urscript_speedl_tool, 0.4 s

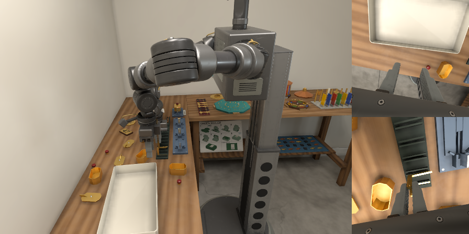R -130 668 1082, -1 100 0, 100 1 3, 9. L -118 478 705, -1 100 0, 1 0 100, 40. Base. Camera 762, -2 43 90, 100 4 0

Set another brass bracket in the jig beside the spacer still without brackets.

speedl(in_tool([0.016, 0.099, -0.007, 0.00, 0.00, -1.24]), a=5) # right
rq_move(255) # right
speedl(in_tool([0.000, 0.000, 0.000, 0.00, 0.00, 0.00]), a=5) # left
rq_move(163) # left
set_base([0.000, 0.000, 0.000])
